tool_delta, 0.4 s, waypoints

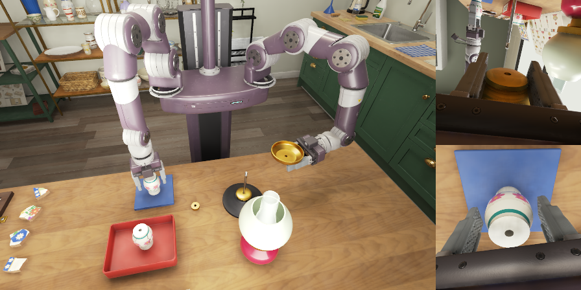R -244 665 538, 1 100 1, 94 -1 35, 77. L 225 564 549, -92 22 -33, 34 0 -94, 55. Base. Camera 1525, 0 67 74, 100 0 0

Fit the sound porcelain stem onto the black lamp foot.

R500500499500500500475 L500500500500500500496 B500500500
